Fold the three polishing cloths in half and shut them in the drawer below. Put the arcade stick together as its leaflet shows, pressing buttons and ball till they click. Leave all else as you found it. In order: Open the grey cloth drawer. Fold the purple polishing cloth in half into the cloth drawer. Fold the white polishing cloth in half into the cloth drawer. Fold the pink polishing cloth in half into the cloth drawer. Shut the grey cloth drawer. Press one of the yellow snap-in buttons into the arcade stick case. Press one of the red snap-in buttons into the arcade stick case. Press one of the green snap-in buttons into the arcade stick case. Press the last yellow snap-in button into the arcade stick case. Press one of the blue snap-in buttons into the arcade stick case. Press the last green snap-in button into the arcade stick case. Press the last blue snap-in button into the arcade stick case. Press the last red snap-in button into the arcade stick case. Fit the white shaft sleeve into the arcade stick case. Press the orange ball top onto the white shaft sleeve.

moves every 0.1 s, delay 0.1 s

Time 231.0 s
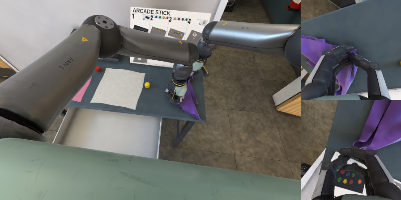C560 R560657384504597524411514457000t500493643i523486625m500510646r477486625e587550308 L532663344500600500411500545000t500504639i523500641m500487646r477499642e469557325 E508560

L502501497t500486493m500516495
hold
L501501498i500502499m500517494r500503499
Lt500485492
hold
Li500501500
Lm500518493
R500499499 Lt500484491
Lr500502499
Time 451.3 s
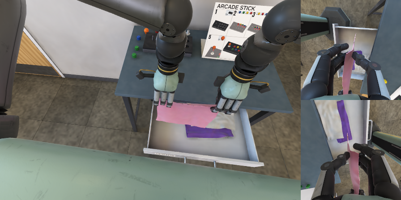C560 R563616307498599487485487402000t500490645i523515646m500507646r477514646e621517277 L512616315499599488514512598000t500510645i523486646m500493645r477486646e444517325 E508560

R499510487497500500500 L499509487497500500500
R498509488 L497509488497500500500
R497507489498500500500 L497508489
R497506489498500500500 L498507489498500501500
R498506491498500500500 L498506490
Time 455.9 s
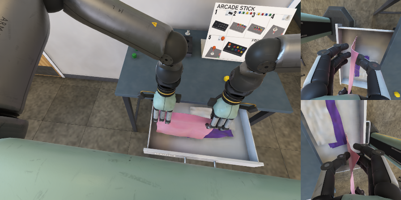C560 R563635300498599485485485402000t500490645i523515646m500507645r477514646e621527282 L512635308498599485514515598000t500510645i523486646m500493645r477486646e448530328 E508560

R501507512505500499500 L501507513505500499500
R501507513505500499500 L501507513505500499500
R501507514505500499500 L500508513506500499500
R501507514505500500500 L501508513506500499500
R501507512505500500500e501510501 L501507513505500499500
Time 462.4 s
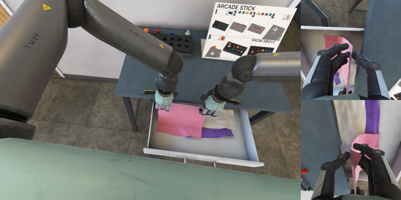C560 R567653325502599517486517402000t500490645i523515646m500507646r477514646e621541286 L516653333503598517514482597000t500510645i523486646m500493645r477486646e455538329 E508560

R499504501502500499500 L500505502502500499500
R500510504504500499500e500514502 L500511505503500499500
R500513505505500499500e503520499 L500514506504500499500
R501514504505501499500 L501514507504500499500
R500514502506500499500 L500514505504500500500
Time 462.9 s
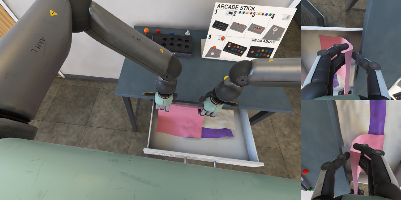C560 R567658327504597522486522404000t500490645i523515646m500507646r477514646e621545286 L516658335504597522514478596000t500510645i523486646m500493645r477486646e456541329 E508560

R499514501506500499500 L499514504505500499500
R499514497505500499500 L500515501506500499500e509511499
R499513495506500500500 L499516498506500499500e510511499
R499512493506500500500e504516493 L499515495506500499500e506512499
R498511490504500499500e506520491 L498514492505501499500e502519501
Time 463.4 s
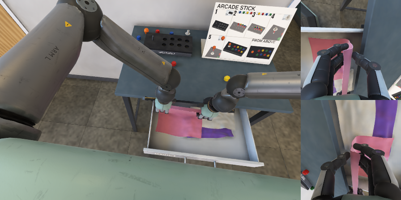C560 R567667326505594533486533407000t500490645i523515646m500507646r477514646e622554284 L517667336505595532514468594000t500510645i523486646m500493645r477486646e460548328 E508560

R498509488503500499500 L497512489504500499500e497521500
R497508486503500499500 L496510487504500499500e500519498
R497507486504500500500 L496509486e503513498
R497507485503500500500 L497509484503500500500e506512498
R498507484503500499500 L497509484503500500500
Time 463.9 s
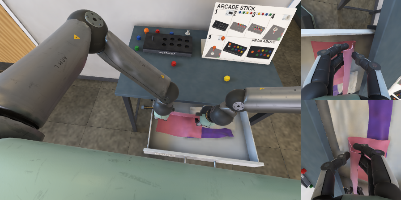C560 R566671320506592538487538409000t500490645i523515646m500507646r477514646e624560281 L516672331506593537514462592000t500510645i523486646m500493645r477486646e460555328 E508560

R498507485e504513491 L497508485503500499500e502517497
R497508486502500500500e507517486 L497509485503500499500e497522497
R497508486502500500500e505514488 L497510485e499520497
R497508486502500500500 L497510485502500500500
R497509487502500500500 L497510486
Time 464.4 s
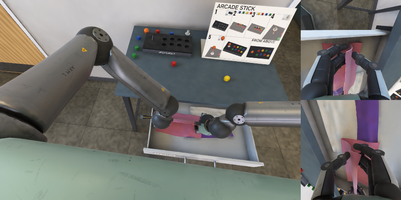C560 R565676313506591541487542410000t500490645i523515646m500507646r477514646e627567276 L515678323507591542513458590000t500510645i523486646m500493645r477486646e461565326 E508560

R498508488 L497509487501500500500
R498506490501500500500e503508492 L497506490502500500500
R499503493 L498503493
L499501497
R499499500
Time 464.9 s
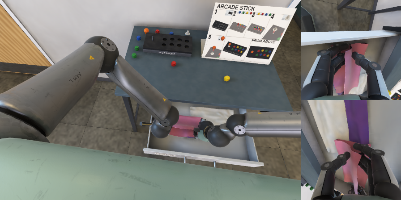C560 R564679308506590543487543411000t500490645i523515646m500507646r477514646e628571273 L514682318507590544513455589000t500510645i523486646m500493645r477486646e464570325 E508560

hold
hold
hold
hold
hold
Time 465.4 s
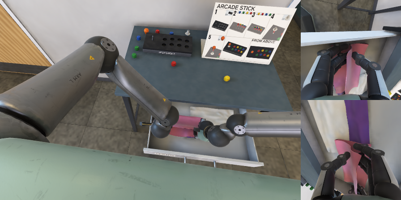C560 R564679308506590543487543411000t500490645i523515646m500507646r477514646e628571273 L514682318507590544513456589000t500510645i523486646m500493645r477486646e464570324 E508560

hold
hold
hold
hold
hold
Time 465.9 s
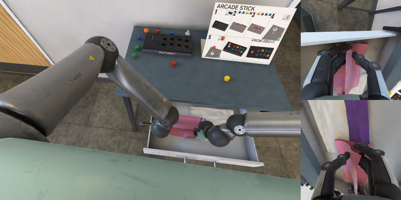C560 R564679308506590543487543411000t500490645i523515646m500507646r477514646e628571273 L514682318507590544513456589000t500510645i523486646m500493645r477486646e464570324 E508560

hold
hold
hold
hold
hold
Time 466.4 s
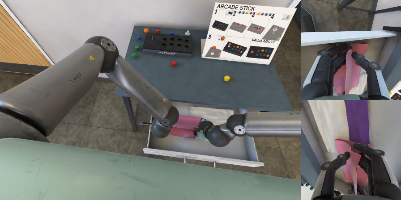C560 R564679308506590543487543411000t500490645i523515646m500507646r477514646e628571273 L514682318507590544513456589000t500510645i523486646m500493645r477486646e464570324 E508560

hold
hold
hold
hold
hold
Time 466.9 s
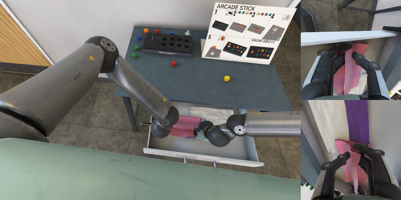C560 R564679308506590543487543411000t500490645i523515646m500507646r477514646e628571273 L514682318507590544513456589000t500510645i523486646m500493645r477486646e464570324 E508560

hold
hold
hold
hold
hold
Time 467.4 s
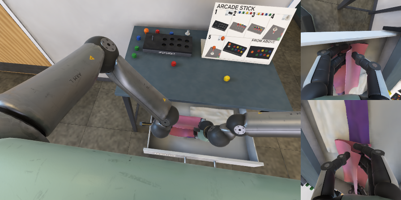C560 R564679308506590543487543411000t500490645i523515646m500507646r477514646e628571273 L514682318507590544513456589000t500510645i523486646m500493645r477486646e464570324 E508560

hold
hold
hold
hold
hold
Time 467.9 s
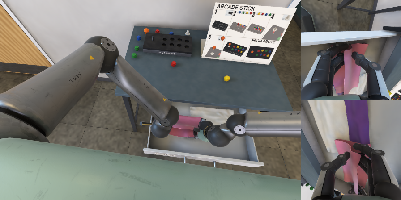C560 R564679308506590543487543411000t500490645i523515646m500507646r477514646e628571273 L514682318507590544513456589000t500510645i523486646m500493645r477486646e464570324 E508560

hold
hold
hold
hold
hold
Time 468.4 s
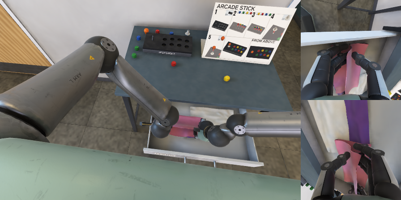C560 R564679308506590543487543411000t500490645i523515646m500507646r477514646e628571273 L514682318507590544513456589000t500510645i523486646m500493645r477486646e464570324 E508560

hold
hold
hold
hold
hold
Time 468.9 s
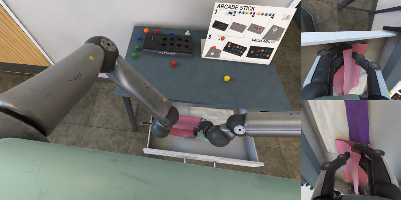C560 R564679308506590543487543411000t500490645i523515646m500507646r477514646e628571273 L514682318507590544513456589000t500510645i523486646m500493645r477486646e464570324 E508560

hold
hold
hold
hold
R499499498 L499500497e496505500
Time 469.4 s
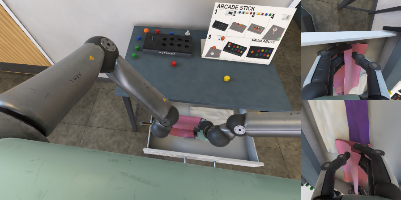C560 R564679308506590543487543411000t500490645i523515646m500507646r477514646e628571273 L514682318507590544513456589000t500510645i523486646m500493645r477486646e464570324 E508560

R499500498 L498500495e495508499
R499500497 L498501494e493509500
R499500497 L499500495e495508499
R499500497 L498500495e497506499
L498501495
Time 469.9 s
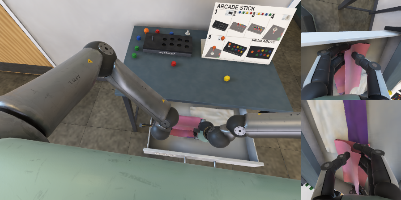C560 R564680307506590543487543411000t500490645i523515646m500507646r477514646e628571273 L513682316507590544513456589000t500510645i523486646m500493645r477486646e462574324 E508560

R499500498 L499500497
hold
hold
hold
hold
